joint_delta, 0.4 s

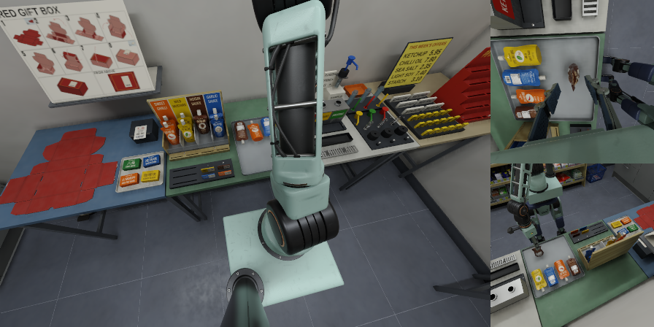R joints -7 34 -36 119 -144 -35 22, 424 -169 155, 4 -1 -100, -97 -24 -4, 60. Torso joints 439. Base. Camera -15 122 758, 49 -10 -87, -20 -98 0

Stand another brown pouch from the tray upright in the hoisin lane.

R680457702582537682061518 B500500500
